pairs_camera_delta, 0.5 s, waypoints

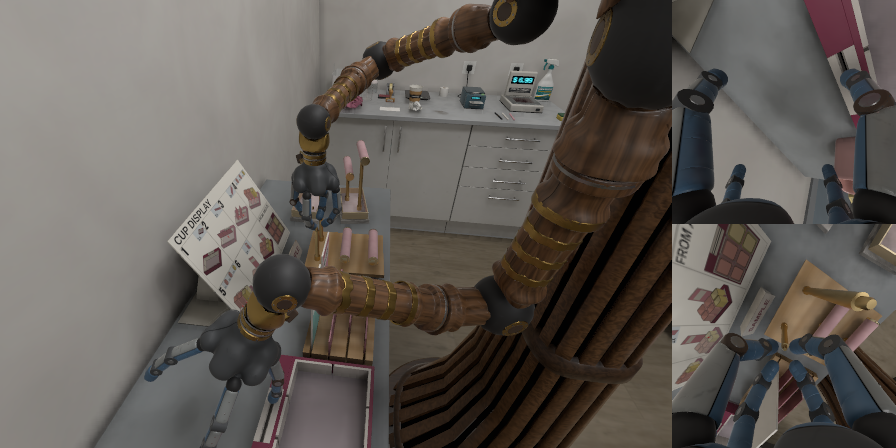R -56 -13 1008, -1 82 57, 94 20 -27, 30, tips 0 -25 178, 24 0 179, 0 25 179, -24 0 179. L -214 290 635, -49 73 48, 87 35 35, 195, tips 0 110 179, 110 0 179, 0 -110 179, -110 0 179. Base. Camera 719, 2 -83 -56

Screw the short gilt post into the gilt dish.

R: position x=+1 y=+15 z=+10 rotation rx=+0.0 ry=-0.1 rz=+0.1 grip=+1 thumb thumb_x=+0 thumb_y=+0 thumb_z=-1 index index_x=+1 index_y=+0 index_z=+0 middle middle_x=+0 middle_y=+1 middle_z=+0 ring ring_x=-1 ring_y=+0 ring_z=+0 | L: position x=-1 y=+0 z=+0 middle middle_x=+0 middle_y=+0 middle_z=+0 ring ring_x=+0 ring_y=+0 ring_z=+0 | base forward=+1 left=+0 turn_left=+0.0
